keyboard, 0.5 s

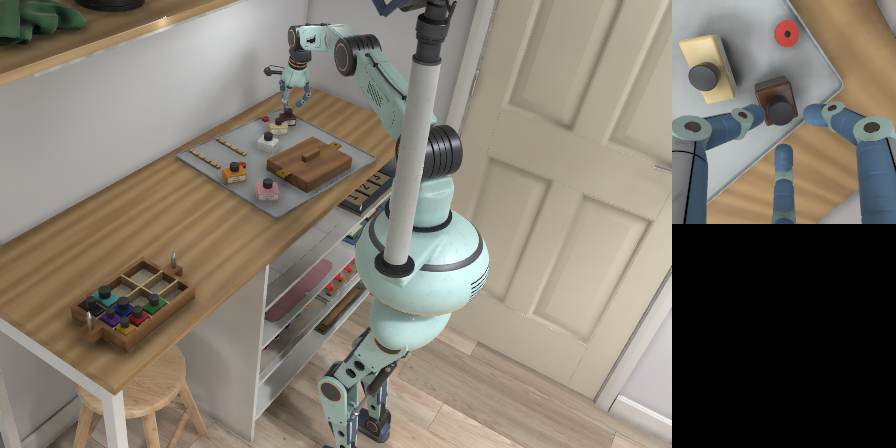R -20 1027 1985, -8 98 18, 34 -14 93, 39, tips 0 -27 146, 24 14 146, -24 14 146. Base. Camera 1115, 8 60 79, 99 -13 0

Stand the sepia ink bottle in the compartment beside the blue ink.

> a1 f28 w1 x15 thumb 0 8 -3 index -10 -5 -4 middle 11 -6 -4
